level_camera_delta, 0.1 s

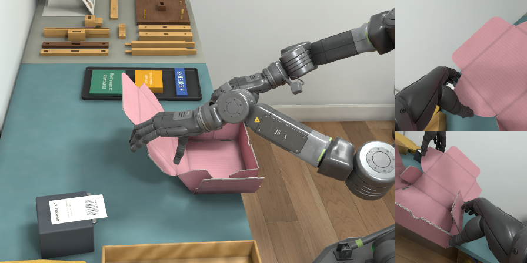R 134 856 1384, -33 94 -6, -93 -34 -13, 85, tips 15 0 126, 20 101 125, 4 99 125, -12 96 122, -28 96 107. L -49 794 1127, -36 93 4, 93 36 -9, 85, tips 15 4 125, 21 -96 126, 4 -97 125, -13 -97 122, -27 -98 106. Base. Camera 1722, 3 55 84, 100 -5 0

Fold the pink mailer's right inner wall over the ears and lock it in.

R501502499500500499497t500501500i501496501m500501500r500500500l500500500 L536496502500500503499t500500500i500500500m500500500r500500500l500500500 B500500500
